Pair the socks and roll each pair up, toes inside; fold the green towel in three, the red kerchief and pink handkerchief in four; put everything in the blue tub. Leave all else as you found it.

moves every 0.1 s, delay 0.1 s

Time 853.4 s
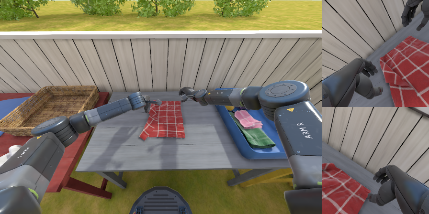C546 R538625398475590535484461591043t516518625i521575625m504575626r487576621l472578609e590550304 L479625371501599515492515401042t515482624i521425625m504425626r487424621l472423609e410580295 E500543

R497492473499501495500e507482496 L508499493503515499500
R497494473499501495500e509486494 L511498493503515499500
R497495476499502496500e508492495 L510500493502514499500
R498498485 L507499496501509500500
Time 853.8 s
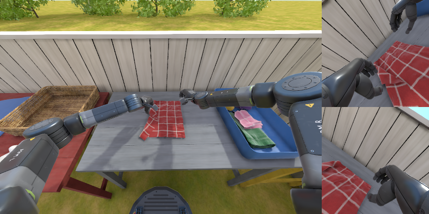C546 R538622387482592535484463591043t516518625i521575625m504575626r487576621l472578609e594542302 L483626368506598517471518406042t515482624i521425625m504425626r487424621l472423609e407580293 E500543

hold
R499499499
hold
R499499497499500499500 L501499498500501499500
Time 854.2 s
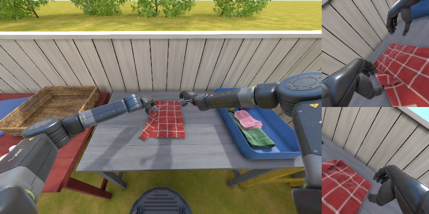C546 R537622385483592534484463592043t516518625i521575625m504575626r487576621l472578609e595541301 L484626368507598517466519408042t515482624i521425625m504425626r487424621l472423609e406579293 E500543

R498501490496501497500 L506500496501506499500
R496503483492503495500e490486503 L512501493502512499500
R495507479490504494500e490488503 L518502492503515499500
R495511478489504494500e487492505 L521503493503516498500
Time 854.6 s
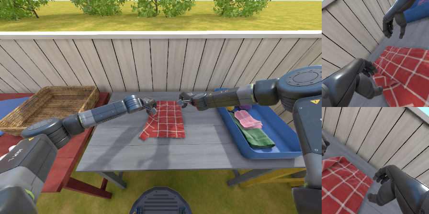C546 R537623380489596527485471595043t516518625i521575625m504575626r487576621l472578609e593538302 L488626366510598518456521413042t515482624i521425625m504425626r487424621l472423609e406579293 E500543

R496513481489504494500e487495505 L523505494502516498500
R496514484490504494500e487501506 L523506495502515499500
R496519487488505495500e487508507 L524510494501512499500
R497521491487505497500e487511507 L525513495500509500500
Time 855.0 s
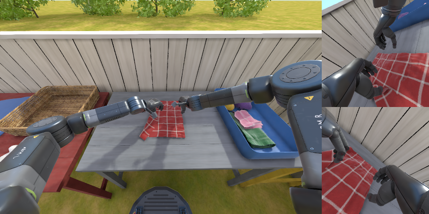C546 R535630372498599513489487599043t516518625i521575625m504575626r487576621l472578609e589536303 L498629364515597519438524425042t515482624i521425625m504425626r487424621l472423609e408578295 E500543

R498518494490504499500e491511505 L521513496500506500500
R498513496493502500500e495510503 L515510497500504500500
R499507497e496505502 L507506497
Re498502501
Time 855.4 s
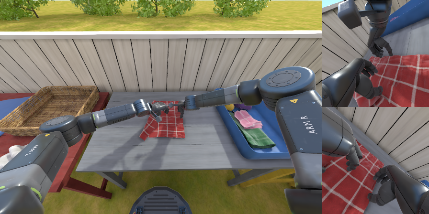C546 R534638370500600499494501600043t516518625i521575625m504575626r487576621l472578609e585540306 L505634363517597517432524431042t515482624i521425625m504425626r487424621l472423609e414580297 E500543

hold
hold
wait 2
R501499500
hold
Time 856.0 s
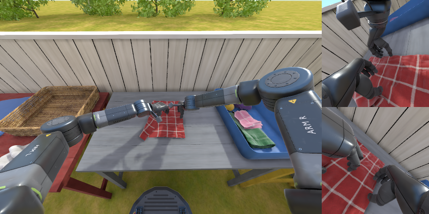C546 R534638370500600499494501600043t516518625i521575625m504575626r487576621l472578609e585541306 L506635363517597517432524431042t515482624i521425625m504425626r487424621l472423609e415581297 E500543

hold
hold
R500501499
R500503499e503509500
R499505499e504513500
